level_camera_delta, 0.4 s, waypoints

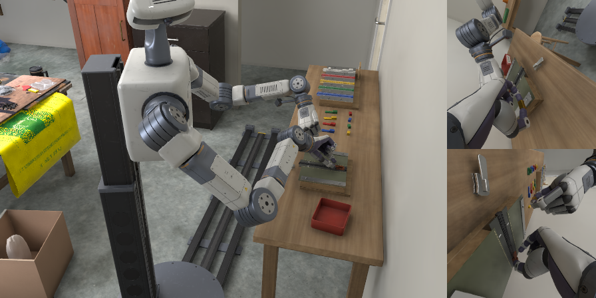R 376 866 1268, 73 64 -23, 30 1 96, 10, tips 15 29 124, 15 65 125, 6 44 74, -10 40 66, -21 39 59. L 331 862 1402, 46 88 -14, 29 1 96, 8, tips 18 -31 107, 19 -63 109, 7 -45 63, -10 -43 56, -22 -42 50. Base. Camera 925, -1 54 84, 100 1 0

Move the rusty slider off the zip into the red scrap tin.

R502512500500500500501t500500500i500500500m500500500r500500500l500500500 L516502555492500473492t501480488i503523484m500500500r500501500l501500500 B500500500
